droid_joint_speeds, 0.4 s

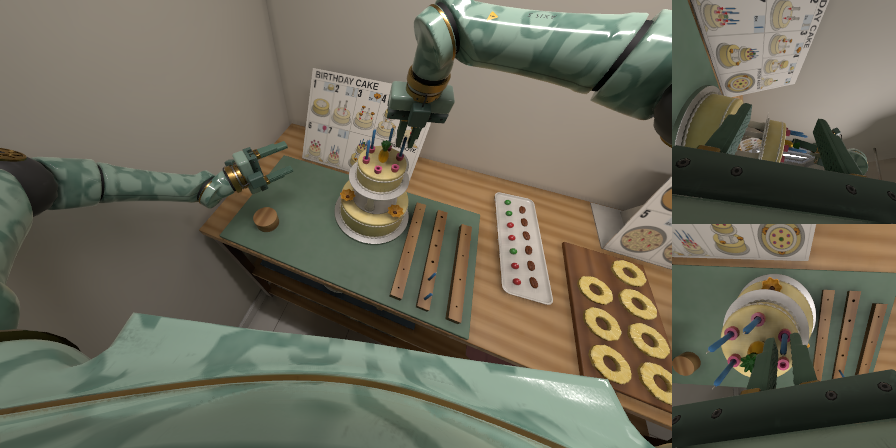R joints 102 19 -100 75 -116 96 -153, 563 -93 285, 13 1 -99, -1 -100 -1, 16. L joints 78 50 -121 80 -102 -54 120, 569 206 195, 63 -78 1, 0 1 100, 72. Torso joints 411. Base. Camera 112 9 614, 53 7 -84, 12 -99 0

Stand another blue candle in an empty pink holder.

[0.07, -0.01, 0.00, -0.02, 0.03, 0.06, -0.04, 0.85, 0.00, 0.00, 0.00, 0.00, 0.00, 0.00, 0.00, 0.34, 0.000, 0.000, 0.000, 0.000]
